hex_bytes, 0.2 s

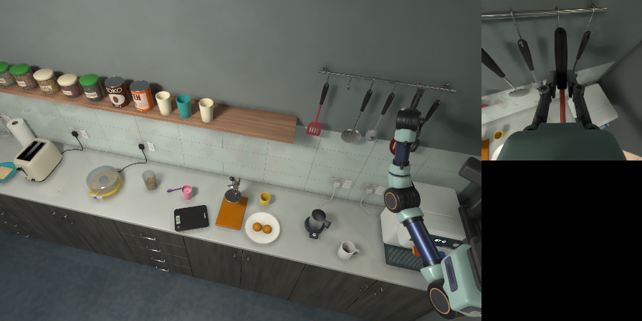R 741 783 972, 54 42 73, 84 -14 -53, 19. Base. Camera 2596, 2 75 66, 100 -3 0

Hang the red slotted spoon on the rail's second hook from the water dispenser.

8C28ED8D57D36E37CEFFF800800800
